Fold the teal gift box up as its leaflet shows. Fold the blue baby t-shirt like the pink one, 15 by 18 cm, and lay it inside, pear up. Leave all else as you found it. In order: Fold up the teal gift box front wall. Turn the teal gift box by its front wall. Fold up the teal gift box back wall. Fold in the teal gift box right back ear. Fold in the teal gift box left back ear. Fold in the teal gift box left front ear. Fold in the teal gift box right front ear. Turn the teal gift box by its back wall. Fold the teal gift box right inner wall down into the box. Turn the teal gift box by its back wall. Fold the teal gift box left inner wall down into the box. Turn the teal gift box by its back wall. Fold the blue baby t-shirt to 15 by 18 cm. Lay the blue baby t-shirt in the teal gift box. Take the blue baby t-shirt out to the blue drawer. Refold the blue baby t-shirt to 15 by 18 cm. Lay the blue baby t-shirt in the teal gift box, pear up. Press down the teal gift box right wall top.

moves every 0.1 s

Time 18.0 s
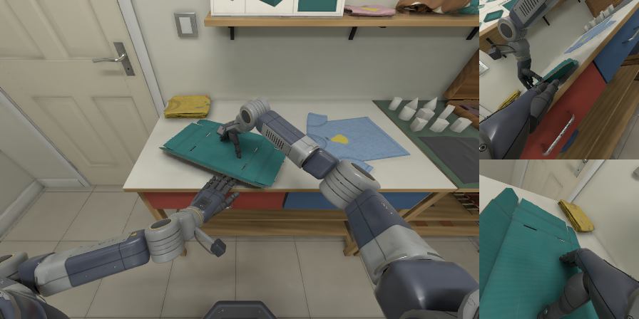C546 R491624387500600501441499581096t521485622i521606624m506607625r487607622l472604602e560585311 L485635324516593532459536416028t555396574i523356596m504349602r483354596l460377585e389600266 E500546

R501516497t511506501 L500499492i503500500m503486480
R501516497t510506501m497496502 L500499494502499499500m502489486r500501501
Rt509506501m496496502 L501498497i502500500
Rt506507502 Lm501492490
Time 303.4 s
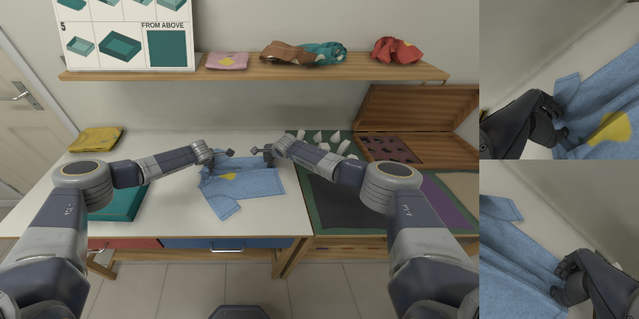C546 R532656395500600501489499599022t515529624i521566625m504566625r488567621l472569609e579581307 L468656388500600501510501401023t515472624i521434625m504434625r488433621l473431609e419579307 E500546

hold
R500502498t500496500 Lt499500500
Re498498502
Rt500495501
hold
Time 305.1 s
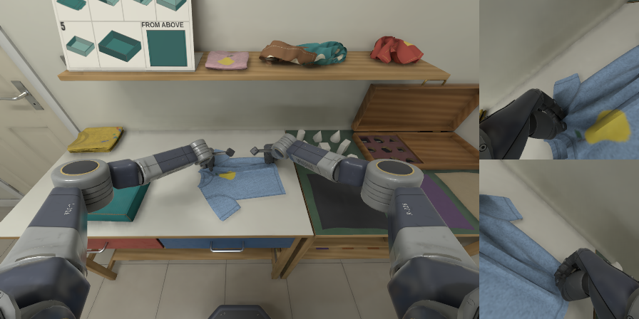C546 R532656395500600501489499599000t516552617i518559625m504556623r488555622l472557609e579580307 L468656388500600501510501401001t515462626i521444626m504448626r488449622l472447609e419579307 E500546

Rl500498500 Lt500497499i500506500m500506499r500504500
Rt503522487i499476490m500491497r500498500l500498500 Li499507499m500502499
Rm500490496 Lt500495498i499507498m500503498
Rt503522486i498476489 Lt502477493i499510496m501506497
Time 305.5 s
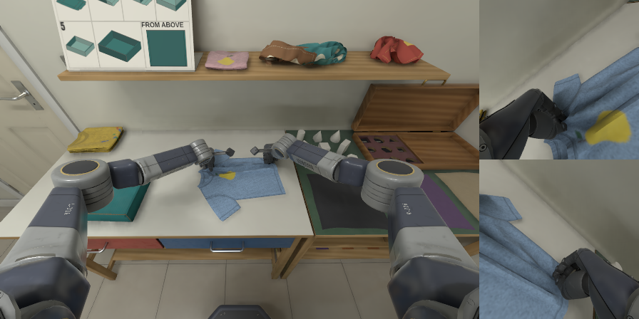C546 R532656395500600501489499599000t517552618i523557625m503555624r488552622l472554609e579580307 L468656388500600501510502401000t514463626i521448626m504449626r488453622l472451609e419579306 E500546

Rt503523485i497477489m501490495r500498500l500498500 Lt504462483i498517492m501511495
Lt507452472i497524487m501514492
Ri498476489 Li496524487
Lt506455473
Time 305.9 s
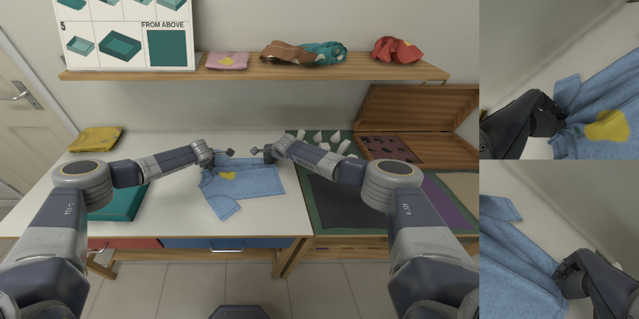C546 R532656395500600501489499599000t516552618i521557625m503554624r488550622l473552609e579580307 L468656388500600501510501401000t515459625i523447626m505449626r488453622l472451609e419579307 E500546

Rt504524485
Rm501490496
Rr500499500l500499500
Ri497476489m502489495
Rt504525484
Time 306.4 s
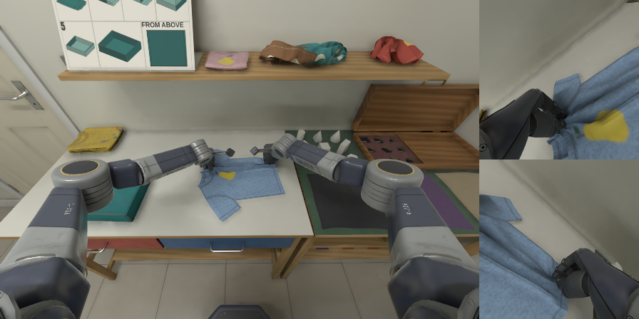C546 R532656395500600501489499599000t515555618i522556625m504550623r488550622l473552609e579580307 L468656388500600501510501401000t515458625i522447626m505449626r488453622l472451609e419579307 E500546

Rm501492496r500499500l500499500
Rt505523485i498476488
hold
R500499499i498475488 L500500499
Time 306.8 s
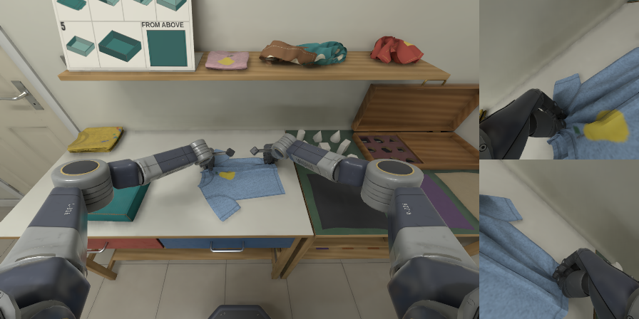C546 R532656395500600501489499599000t515555618i521556626m504550623r488549622l473551609e579580307 L468656388500600501510501401000t515458625i522447626m505449626r488453622l472451609e419579307 E500546

R500496499 L500497499e502496502
R500492499 L499493499
R500489499 L500490498
R500488498 L500488498
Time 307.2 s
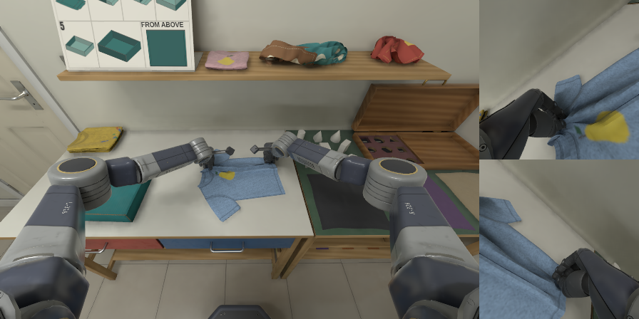C546 R532654394500600501489499599000t515555618i522555626m504550623r488549622l473551609e580579306 L468654388500600501510501401000t515458625i522447626m505449626r488453622l472451609e418577306 E500546

R500488498 L500488499
R501487499 L500488499
R500488499 L500488499
R500492499r500502500l500502500 L500492499
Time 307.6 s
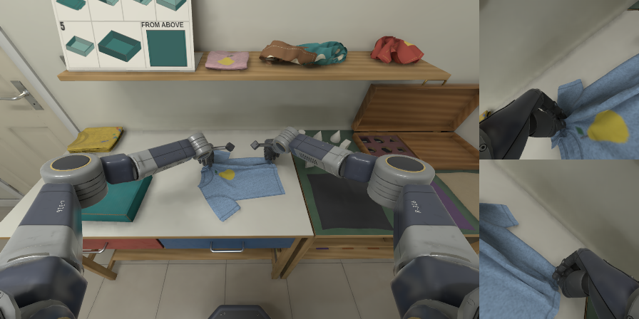C546 R532649394500600501489499599000t515555618i522555626m504550623r488549622l473551609e581576307 L468649388500600501510501401000t515458625i522447626m505449626r488453622l472451609e417575306 E500546

Rt504516489i498480491m501494497
Rt503509494i499485495m501497499 L500499499
Rt501501498i500489497m501499500
Rt500494501i501493499m500501501
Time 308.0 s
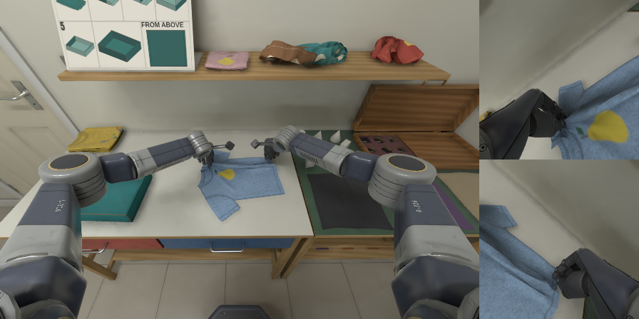C546 R532648394500600501489499599000t515553618i523555626m504550624r488551622l473553609e582576307 L468648388500600501510501401000t515458625i522447626m505449626r488453622l472451609e417575306 E500546

Rt498488503i499499500m500503501
Ri499499500
R499500499
Ri500499500
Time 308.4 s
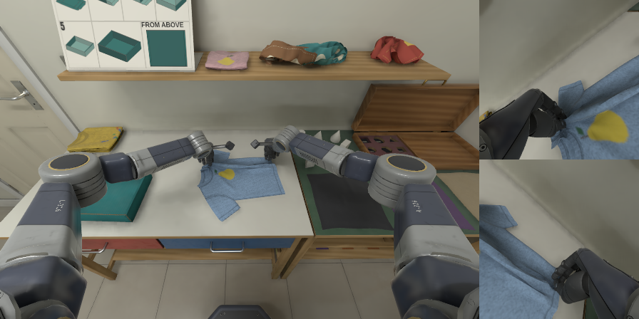C546 R532648394500600501489499599000t514543621i522554627m504552625r488551622l473553609e581576307 L468648388500600501510501401000t515458625i522447626m505449626r488453622l472451609e417575306 E500546

Rt502513495i499491497m500496498
Rt500495502i500498500m500498501
Rm500498501
R501500499t500491503i501509502m500505501r500507500l500505500
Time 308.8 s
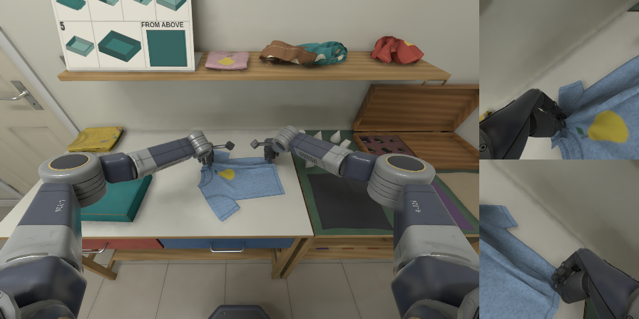C546 R532649394500600501489499599000t514540622i522552626m504551626r488551622l473553609e581576307 L468648388500600501510501401000t515458625i522447626m505449626r488453622l472451609e417575306 E500546

R500501499501501500500i500508501
R499502500t501496501i499509501m500508500r500508500l500506500
R499503500501500500500i499503499l500506500
R500503500t501495500i499503498m500506499r500505500l500507500
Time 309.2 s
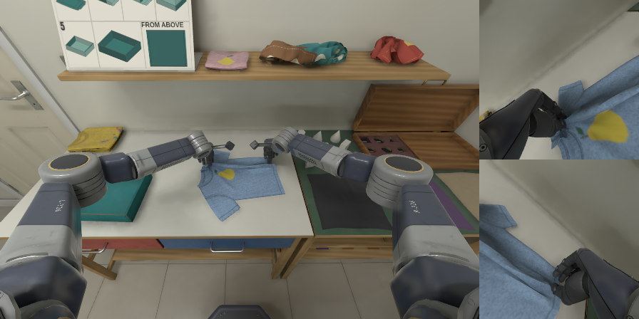C546 R532650395500600502489498599011t514534624i522561627m504559626r488559622l473560609e581577307 L468648388500600501510501401000t515458625i522447626m505449626r488453622l472451609e417575306 E500546

R500503500501500500500t501497501i499501498
R499502500t500495501i499504499m500505500r500505500l500506500
R499502499501500500500i500503500
R499502500t500495500i500505500m500505500r500505500l500505500
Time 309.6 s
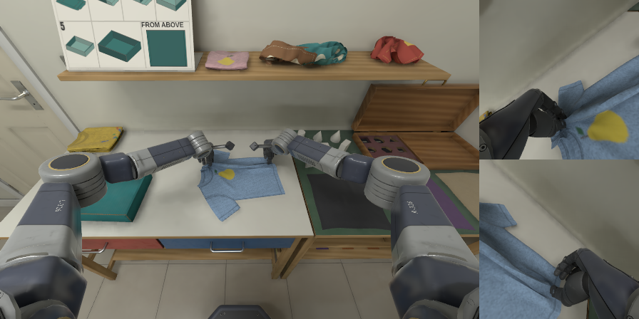C546 R531651395500600503489497599020t515529625i521564625m504564625r488565622l473567609e580578307 L468648388500600501510501401000t515458625i522447626m505449626r488453622l472451609e417575306 E500546

R499503500501500500500t500497500
R499503500t500495500i500505500m500505500r500505500l500505500
R500502500501500500500
R500503500
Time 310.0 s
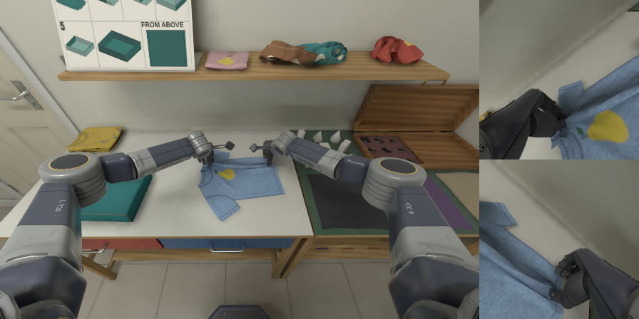C546 R531653396500600504489496599030t515524625i521570625m504570625r488570622l473572609e579579307 L468648388500600501510501401000t515458625i522447626m505449626r488453622l472451609e417575306 E500546

R500505499
R499506498
R500506498
R500506499
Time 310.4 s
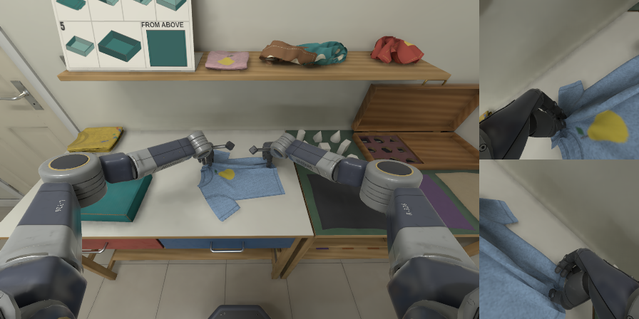C546 R531655396500600505489495599032t515523625i521570625m504570625r487571622l473573609e579580307 L468648388500600501510501401000t515458625i522447626m505449626r488453622l472451609e417575306 E500546

R500504499
R500503498
hold
R500504499t501500500 L500500499
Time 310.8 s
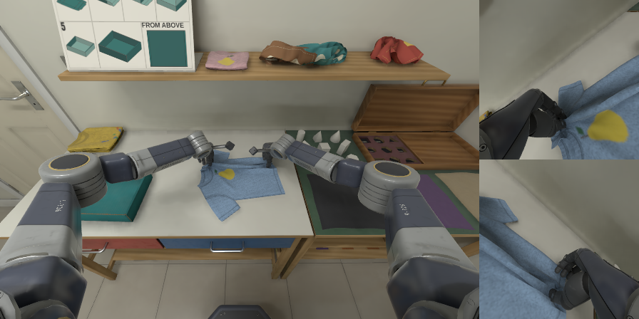C546 R531656397500600505489495599032t514523624i521570625m504570625r487571622l473573609e578581307 L468648388500600501510501401000t515458625i522447626m505449626r488453622l472451609e417575307 E500546

hold
hold
R501503498501500500500
hold
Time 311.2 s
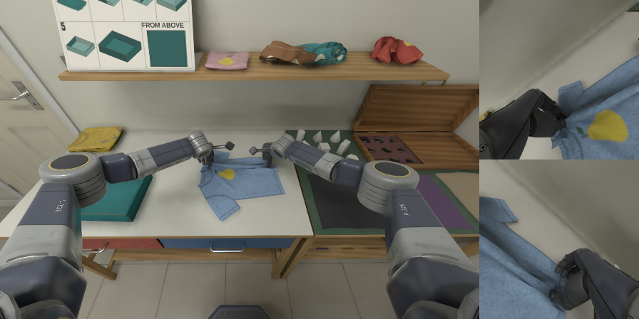C546 R531656397500600505489495599032t514523624i521570625m504570625r487571622l473573609e578581307 L468648388500600501510501401000t515458625i522447626m505449626r488453622l472451609e417575307 E500546

hold
Rt501505500i500495500m500495500r500495500l500496500
Rt500505500
Ri500495500m500495500r500495500l500495500
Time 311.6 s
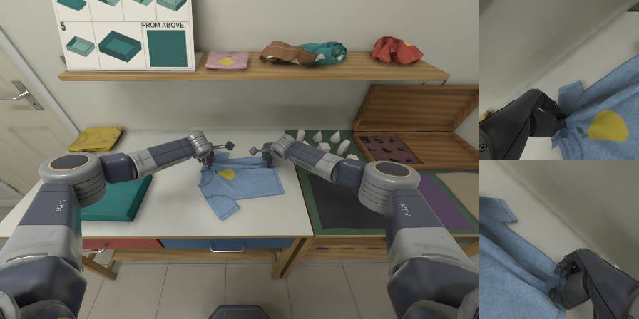C546 R531656397500600505489495599026t515525624i521567625m504567625r487567622l473570609e578581307 L468648388500600501510501401000t515458625i522447626m505449626r488453622l472451609e417575307 E500546

Rt500505500i500495500m500495500r500495500l499495500
Ri500495500m500495500r500495500l499495500
Rt500505500i500495500m500495500r500495500l500495500
Rt500505500i500495500m500495500r500495500l500494500
